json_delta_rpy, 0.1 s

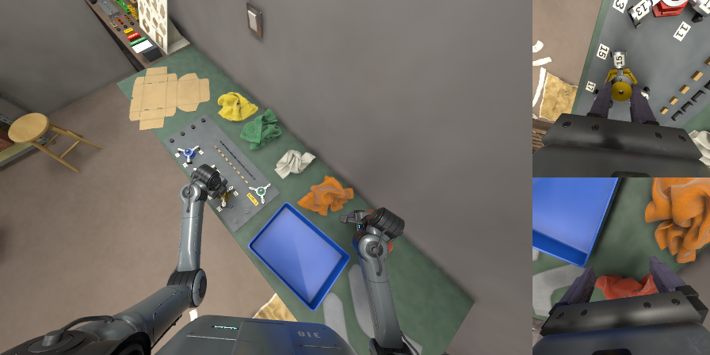R 300 -330 144, 0 0 -100, 100 0 0, 94. L 438 231 66, 0 0 -100, 87 -50 0, 35. Base. Camera 216 4 869, 36 2 -93, 7 -100 0

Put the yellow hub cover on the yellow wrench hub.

{"left": {"position": {"x": 0.2, "y": 0.0, "z": -3.6}, "grip": 0.27}}
